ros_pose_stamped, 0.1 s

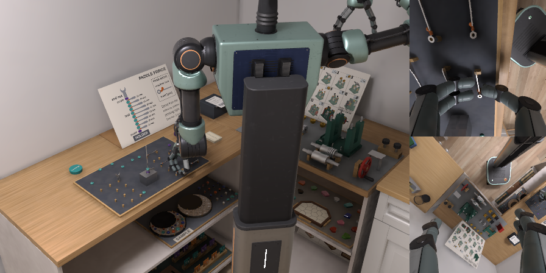R 284 -396 1471, 0 0 -100, 0 100 0, 126, tips 0 -75 146, 12 74 147, -12 74 147. L 348 268 840, -6 17 -98, -85 -53 -4, 10, tips 0 14 129, 12 -13 131, -12 -13 131. Base. Camera -1352 357 2066, 85 -10 -52, -12 -99 0
right_pose: {position: {x: 0.2845, y: -0.3958, z: 1.4712}, orientation: {x: 0.000, y: -1.000, z: 0.000, w: 0.001}}
right_gripper: {position: 0.1261}
right_thumb: {thumb_x: 0.0000, thumb_y: -0.0749, thumb_z: 0.1456}
right_index: {index_x: 0.0115, index_y: 0.0736, index_z: 0.1467}
right_middle: {middle_x: -0.0115, middle_y: 0.0736, middle_z: 0.1467}
left_pose: {position: {x: 0.3479, y: 0.2679, z: 0.8400}, orientation: {x: -0.871, y: 0.483, z: 0.068, w: 0.059}}
left_gripper: {position: 0.0100}
left_thumb: {thumb_x: 0.0000, thumb_y: 0.0140, thumb_z: 0.1292}
left_index: {index_x: 0.0115, index_y: -0.0128, index_z: 0.1309}
left_middle: {middle_x: -0.0115, middle_y: -0.0134, middle_z: 0.1309}
base: {forward: 0.0000, left: 0.0000, turn_left: 0.000}

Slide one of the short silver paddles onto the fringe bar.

right_pose: {position: {x: 0.2843, y: -0.3957, z: 1.4713}, orientation: {x: 0.000, y: -1.000, z: 0.000, w: 0.001}}
left_pose: {position: {x: 0.3474, y: 0.2674, z: 0.8384}, orientation: {x: -0.871, y: 0.483, z: 0.067, w: 0.059}}
left_gripper: {position: 0.0097}
left_thumb: {thumb_x: 0.0000, thumb_y: 0.0132, thumb_z: 0.1284}
left_index: {index_x: 0.0115, index_y: -0.0127, index_z: 0.1310}
left_middle: {middle_x: -0.0115, middle_y: -0.0133, middle_z: 0.1310}
base: {forward: -0.0001, left: 0.0000, turn_left: 0.000}
